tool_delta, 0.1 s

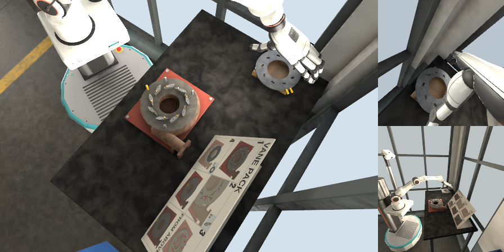R 342 820 525, 0 100 -1, 90 0 -44, 136, tips 21 -51 150, 30 183 149, 6 184 150, -18 184 145, -43 176 121. Base. Camera 881, 0 95 32, 100 0 0

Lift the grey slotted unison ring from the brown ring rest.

R498498510500500501500t501508509i500497504m500498503r500495506l501498502 B500500500
